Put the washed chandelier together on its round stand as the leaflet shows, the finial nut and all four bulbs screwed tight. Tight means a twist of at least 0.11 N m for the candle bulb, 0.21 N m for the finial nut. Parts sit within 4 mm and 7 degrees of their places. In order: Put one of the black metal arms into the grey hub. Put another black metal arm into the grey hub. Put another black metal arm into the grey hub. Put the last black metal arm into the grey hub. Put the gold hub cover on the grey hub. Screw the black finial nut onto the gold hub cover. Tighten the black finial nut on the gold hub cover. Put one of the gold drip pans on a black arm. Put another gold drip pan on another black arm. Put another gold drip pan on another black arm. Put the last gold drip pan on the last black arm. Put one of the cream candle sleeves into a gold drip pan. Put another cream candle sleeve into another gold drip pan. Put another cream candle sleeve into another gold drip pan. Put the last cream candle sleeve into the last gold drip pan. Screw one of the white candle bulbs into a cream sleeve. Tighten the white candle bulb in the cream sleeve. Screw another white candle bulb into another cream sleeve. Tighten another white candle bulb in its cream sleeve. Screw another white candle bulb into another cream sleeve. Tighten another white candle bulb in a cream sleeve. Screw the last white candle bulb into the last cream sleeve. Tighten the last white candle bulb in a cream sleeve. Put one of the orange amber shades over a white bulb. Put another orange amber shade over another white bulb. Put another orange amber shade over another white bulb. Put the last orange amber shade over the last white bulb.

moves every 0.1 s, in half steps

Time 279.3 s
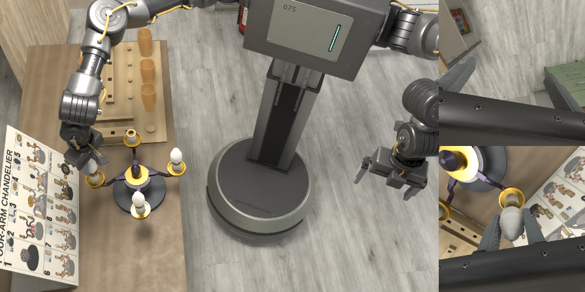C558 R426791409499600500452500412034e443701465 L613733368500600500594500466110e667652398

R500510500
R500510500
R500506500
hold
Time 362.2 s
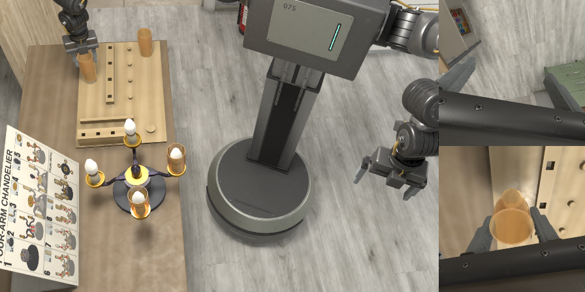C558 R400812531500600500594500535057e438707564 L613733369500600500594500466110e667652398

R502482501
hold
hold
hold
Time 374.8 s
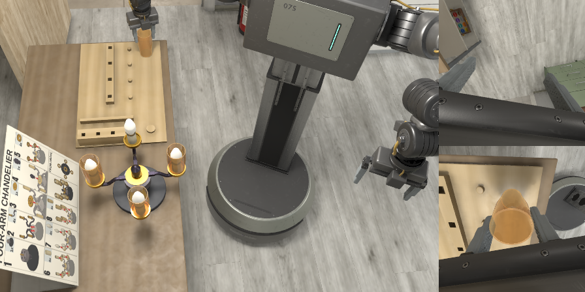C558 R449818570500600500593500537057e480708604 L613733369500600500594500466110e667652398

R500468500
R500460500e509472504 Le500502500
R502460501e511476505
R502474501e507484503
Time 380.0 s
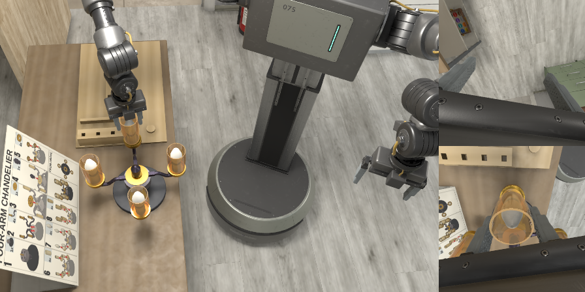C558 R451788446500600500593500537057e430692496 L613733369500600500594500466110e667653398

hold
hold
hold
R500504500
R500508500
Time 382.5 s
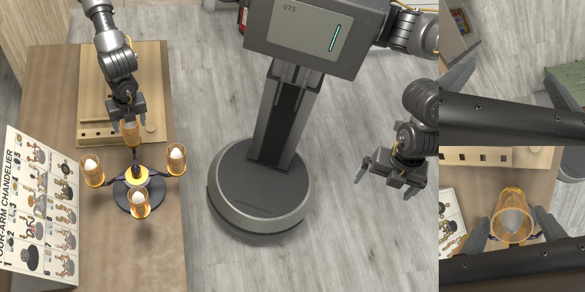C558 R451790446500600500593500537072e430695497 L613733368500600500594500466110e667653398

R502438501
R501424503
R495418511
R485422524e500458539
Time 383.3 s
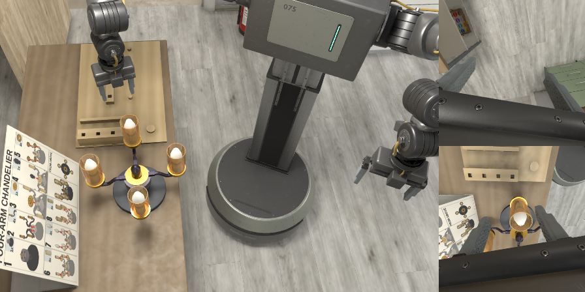C558 R442767460500600500593500537072e428686516 L613733369500600500594500466110e667653398

R473494540e499502546
hold
hold
hold
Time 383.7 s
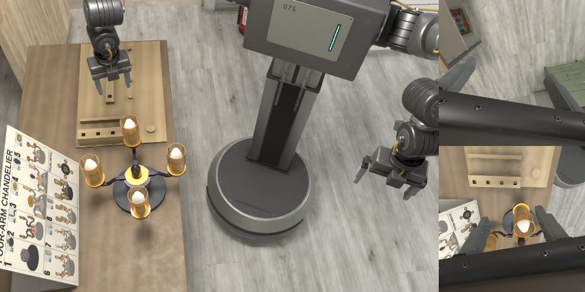C558 R440766464500600500593500537072e428687522 L613733368500600500594500466110e667653398

hold
hold
R498500504
hold
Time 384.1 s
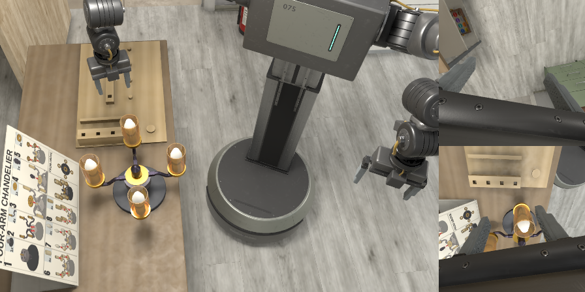C558 R440766464500600500593500537072e428687521 L613733369500600500594500466110e667653398

R502500501
hold
hold
hold
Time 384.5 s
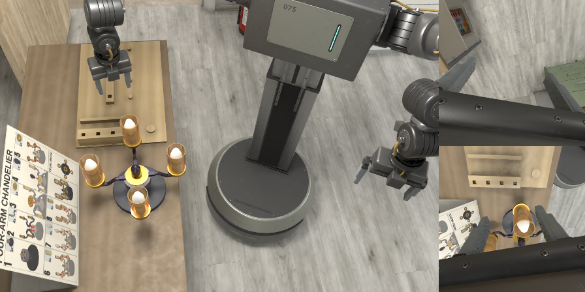C558 R440766464500600500593500537072e428687522 L613733368500600500594500466110e667653398

hold
hold
hold
hold
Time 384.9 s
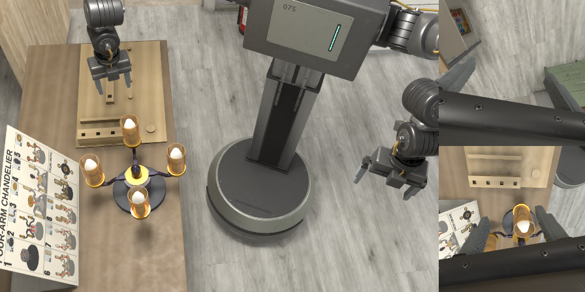C558 R440766464500600500593500537072e428687522 L613733369500600500594500466110e667653398

hold
hold
hold
hold
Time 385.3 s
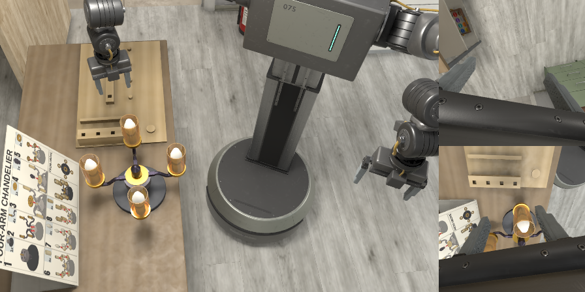C558 R440766464500600500593500537072e428687522 L613733369500600500594500466110e667653398

done
